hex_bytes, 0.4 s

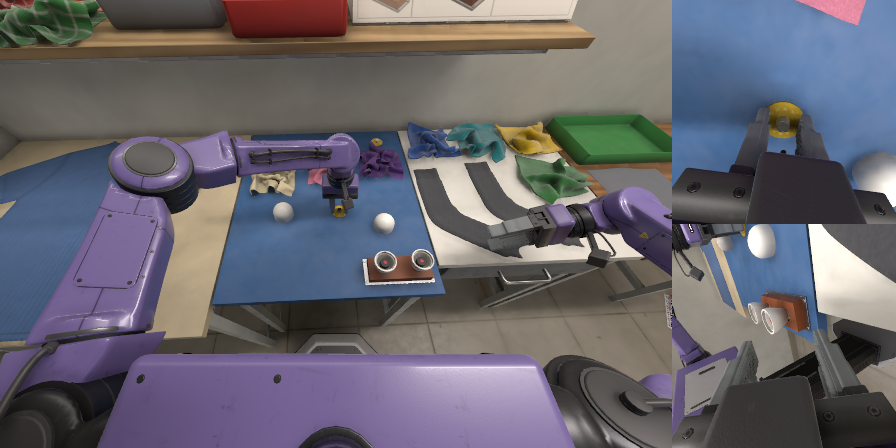R 364 450 249, -87 50 0, 50 87 0, 60. L 11 547 408, -1 100 0, 100 1 0, 30. Base. Head 0 57. Camera 566, 0 84 54, 100 0 0

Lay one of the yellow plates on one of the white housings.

8008008008008008005BD7FD7F88038007FF7FCBEB800800800800800
